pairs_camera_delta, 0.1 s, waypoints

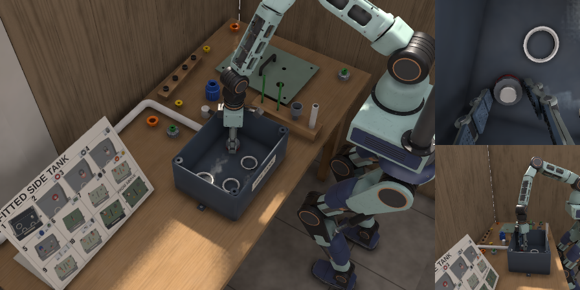R 52 -15 1665, 1 63 78, -5 78 -63, 58. Base. Camera 1324, -1 -63 -78

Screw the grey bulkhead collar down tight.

position x=+0 y=+1 z=+0 rotation rx=-0.1 ry=+0.0 rz=+0.0 | base forward=+0 left=+0 turn_left=+0.0
